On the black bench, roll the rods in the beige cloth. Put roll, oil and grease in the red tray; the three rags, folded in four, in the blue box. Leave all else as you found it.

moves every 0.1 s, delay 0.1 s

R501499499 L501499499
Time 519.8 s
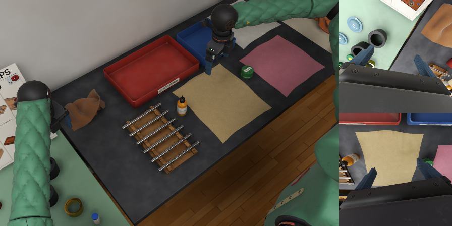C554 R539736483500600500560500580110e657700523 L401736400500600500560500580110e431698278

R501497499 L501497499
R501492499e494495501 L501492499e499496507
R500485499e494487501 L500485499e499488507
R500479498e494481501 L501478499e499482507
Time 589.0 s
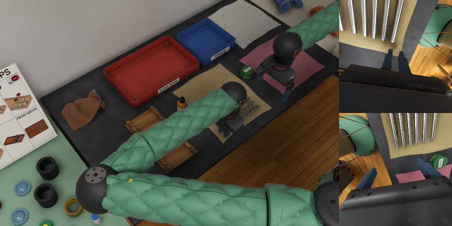C554 R588743458500600500437500578110e695681522 L543762422500600500563500422018e453692335

R500503499500500500460 L501499499500500500513
R500507498500500500460 L501500499
R501514498501500500460 L501501499
R500520498501500500460 L500502499
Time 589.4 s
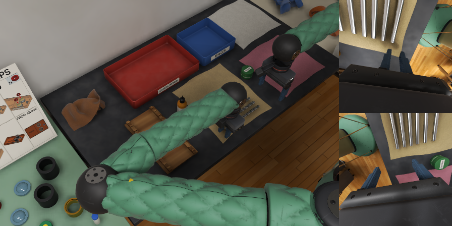C554 R588746457500600500437500578076e695682522 L543762422500600500563500422030e453692335

R500526497500500500461 L500502499
R500529497 L501503499
R500527497 L501503499
R500523497 L501502499
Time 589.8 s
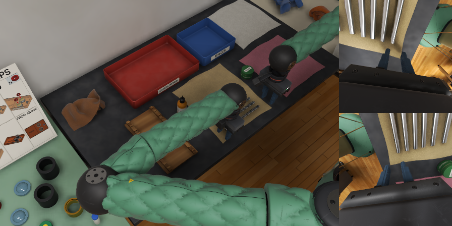C554 R588758457501600500437500578030e694689522 L543764422500600500563500422031e453693335

R500515498 L501501499
R501510498
hold
hold
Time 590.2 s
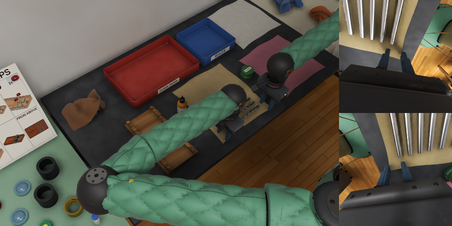C554 R588765456500600500437500578030e693693521 L543765422500600500563500422031e454694335

R500499499
hold
hold
R501499500 L500500499
R501500500
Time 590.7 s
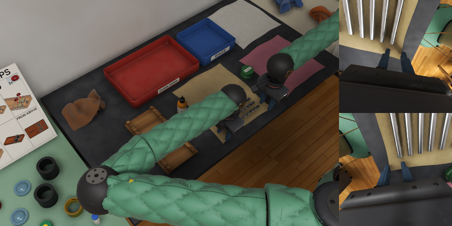C554 R587765456500600500437500578030e693694521 L543765422500600500563500422031e454694335

R500502500 L500501500
R500503500 L500503500
R500503500 L499504500
R499503501 L499503500
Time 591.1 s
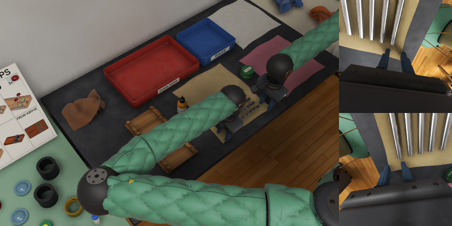C554 R587766457500600500437500578030e694694521 L543766422500600500563500422031e454695335

L499502500
R500501500
hold
hold
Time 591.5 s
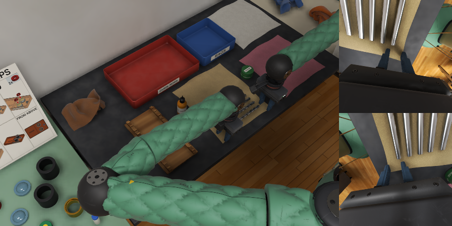C554 R587767457500600500437500578030e693695521 L543767422500600500563500422031e454695335

R500501500500501501497 L499501501500500500497
R499501501 L498501502
R498501502500500500500 L498501502
R498501503 L498500502500500500497
R498501502 L498500502
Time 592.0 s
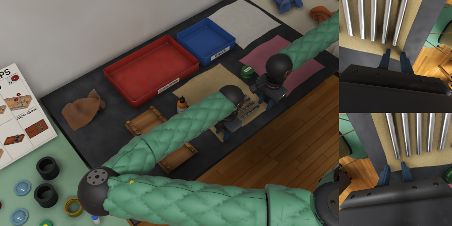C554 R587767458500600500438500578030e694695521 L542767423500600500563500422028e454695335

R499501502500500500497 L498500502500500500497
R499501502
R499501502501500500497 L499500501500500500497
hold
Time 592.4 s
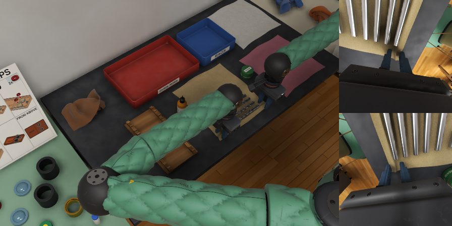C554 R586767459500600500438500578021e693695521 L541767424500600500563500422019e454695336

R500501500500500500497 L500500500500500500497
hold
R500501499500500500497 L500500499500500500497
hold
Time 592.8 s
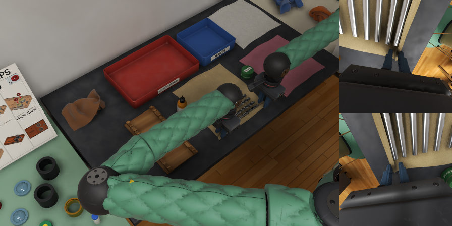C554 R585767459500600500438500578018e693695521 L541767424500600500563500422016e454695336

R501501499500500500497 L500500499500500500497
hold
R501501499500500500497 L501500499500500500497
hold
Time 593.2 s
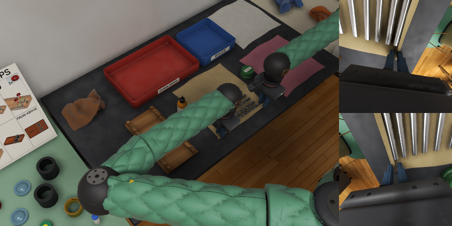C554 R585767459500600500438500578013e693695521 L541767424500600500563500422010e454695336

R501501499500500500497 L501500499500500500497
hold
R500501500500500500497
hold
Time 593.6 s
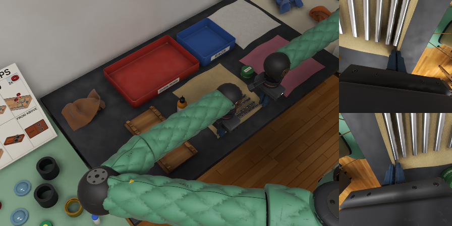C554 R585767459500600500438500578006e693695521 L541767424500600500563500422002e454695336

R501501499
R501501499 L500500499500500500506
hold
L501500499500500500490
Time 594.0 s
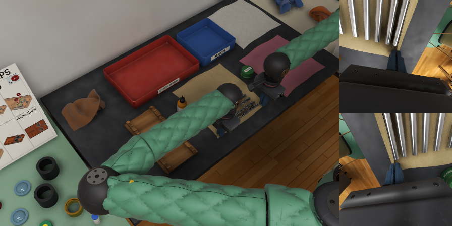C554 R585767459500600500438500578002e693695521 L541767424500600500563500422002e454695336

hold
hold
hold
hold
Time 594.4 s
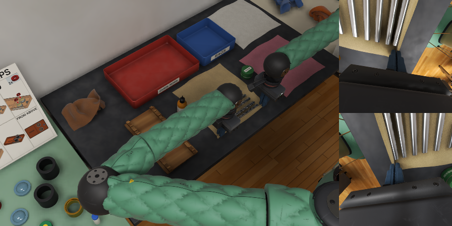C554 R585767459500600500438500578002e693695521 L541767424500600500563500422002e454695336

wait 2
R501500499
R501499499499500499500 L500498498499500500500
R501498500 L500497498499500499500
R501496500499500499500 L500496499498500498500
R501495499498500499500 L500495499
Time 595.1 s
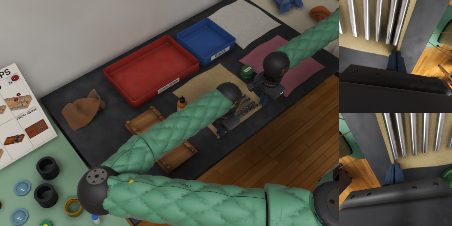C554 R585767459501600499438501578002e693695521 L541766424501600499562498422002e454695335

R500495499498500498500 L500495499498500499500
R500495500 L500495499
R501495500499500499500 L500496499499500499500
R501496499498500499500 L501496499499500499500
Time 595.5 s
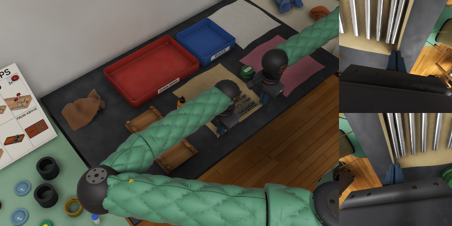C554 R585765460503600496438505578002e693694521 L541765424503600496562495422002e454694336

R501497499 L500497499499500499500
L500498499
hold
hold
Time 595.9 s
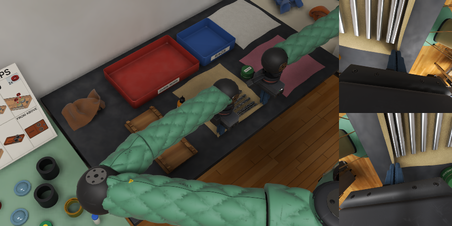C554 R585764460503600495438506578002e693694521 L541764424504600495562493422002e454694335

R500498500500500499500 L500498499499500500500
L499497500
R499497501499500499500 L498497501499500499500
R498496503498500498500 L498496502498500499500
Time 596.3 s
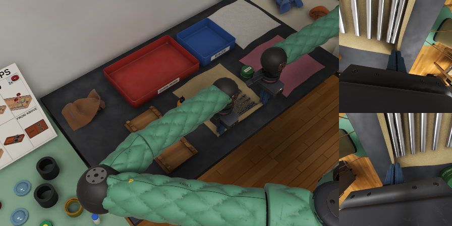C554 R585764460505600494438508578002e693693521 L540764425505600494562492422002e454694336

R497495504498500498500 L497495503498500498500
R497495504498500498500 L496495504497500498500
R497495504498499498500 L496496504497500498500
R497495504498500498500e494496501 L497495504497500498500
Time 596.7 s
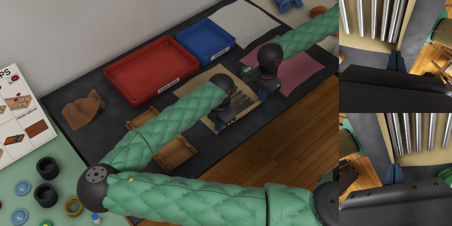C554 R584762462507599491438512578002e692693522 L539762427508599490562488423002e454693336

R497495504498500498500 L496495504
R497495504497500498500 L497495503498500499500
R496495504497500498500 L497495503497500498500
R497495504498500498500 L496495504497500498500
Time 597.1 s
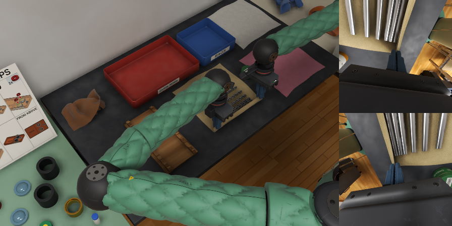C554 R582761464510599487439517577002e691691522 L537761429510599487562483423002e454692338

R497495504499500498500 L496495505498500499500
R497495504498500498500 L497495504498500499500
R496495505498500498500 L496495504498500498500
R496495504498500499500 L496495504498500498500
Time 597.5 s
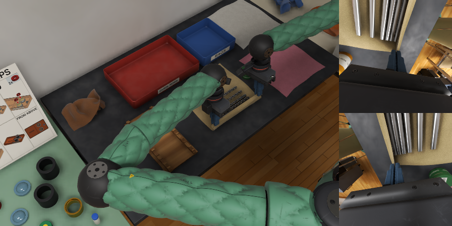C554 R580759466513598484439521576002e689691522 L536759431513598483561479424002e454692339

R496495504498500499500 L496496504498500499500
R497496504498500498500 L496496504498500499500
R497496504499500498500 L496495504498500498500
R497495505499500498500 L496495504
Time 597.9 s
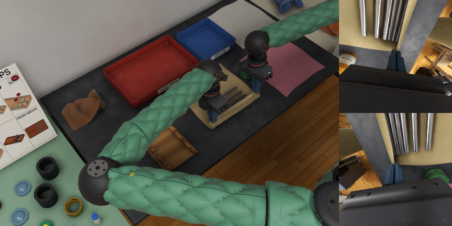C554 R578758468515597480440525576002e688690522 L534758433516597480561475425002e454692340

R496496505498500498500 L496496504498500499500
R496497504 L496497504498500499500
R496497505499500499500 L496498504498500499500
R497497505498500499500 L496498504498500499500
